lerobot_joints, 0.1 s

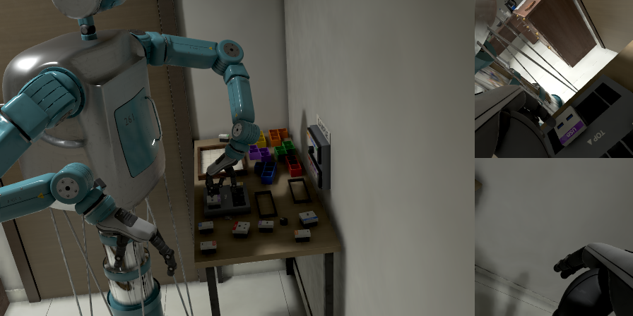R joints -47 46 40 144 48 -66 20, 277 -390 237, 0 0 -100, 100 0 0, 96, tips 15 -12 123, 21 106 124, 4 106 125. L joints 78 39 -123 99 -73 58 65, 276 205 70, 7 1 -100, 95 30 7, 35, tips 15 -13 124, 14 -83 126, 6 -43 74. Torso joints 416. Base. Camera 683 -1116 841, -23 87 -43, 97 21 -8
{"right_j1.pos": -47.0, "right_j2.pos": 45.6, "right_j3.pos": 40.4, "right_j4.pos": 143.8, "right_j5.pos": 47.6, "right_j6.pos": -65.9, "right_j7.pos": 19.7, "right_grip.pos": 100, "right_thumb_x.pos": 15.0, "right_thumb_y.pos": -12.0, "right_thumb_z.pos": 123.1, "right_index_x.pos": 21.2, "right_index_y.pos": 105.6, "right_index_z.pos": 124.3, "right_middle_x.pos": 4.0, "right_middle_y.pos": 106.3, "right_middle_z.pos": 125.3, "left_j1.pos": 77.9, "left_j2.pos": 38.9, "left_j3.pos": -123.3, "left_j4.pos": 99.0, "left_j5.pos": -73.2, "left_j6.pos": 58.0, "left_j7.pos": 65.4, "left_grip.pos": 36, "left_thumb_x.pos": 15.0, "left_thumb_y.pos": -13.4, "left_thumb_z.pos": 124.4, "left_index_x.pos": 14.3, "left_index_y.pos": -83.1, "left_index_z.pos": 125.7, "left_middle_x.pos": 6.5, "left_middle_y.pos": -43.3, "left_middle_z.pos": 74.4, "t1.pos": 416.4, "forward.pos": 0.0, "left.pos": 0.0, "turn_left.pos": 0.0}

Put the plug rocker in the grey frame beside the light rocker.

{"right_j1.pos": -46.9, "right_j2.pos": 45.7, "right_j3.pos": 40.2, "right_j4.pos": 143.6, "right_j5.pos": 47.5, "right_j6.pos": -65.9, "right_j7.pos": 19.8, "right_grip.pos": 100, "right_thumb_x.pos": 15.0, "right_thumb_y.pos": -12.0, "right_thumb_z.pos": 123.1, "right_index_x.pos": 21.2, "right_index_y.pos": 105.6, "right_index_z.pos": 124.3, "right_middle_x.pos": 4.0, "right_middle_y.pos": 106.3, "right_middle_z.pos": 125.3, "left_j1.pos": 78.4, "left_j2.pos": 32.4, "left_j3.pos": -121.1, "left_j4.pos": 98.9, "left_j5.pos": -72.1, "left_j6.pos": 58.7, "left_j7.pos": 71.2, "left_grip.pos": 36, "left_thumb_x.pos": 15.1, "left_thumb_y.pos": -13.0, "left_thumb_z.pos": 124.4, "left_index_x.pos": 15.0, "left_index_y.pos": -82.2, "left_index_z.pos": 126.0, "left_middle_x.pos": 6.5, "left_middle_y.pos": -43.6, "left_middle_z.pos": 74.0, "t1.pos": 416.7, "forward.pos": -0.1, "left.pos": 0.0, "turn_left.pos": 0.0}
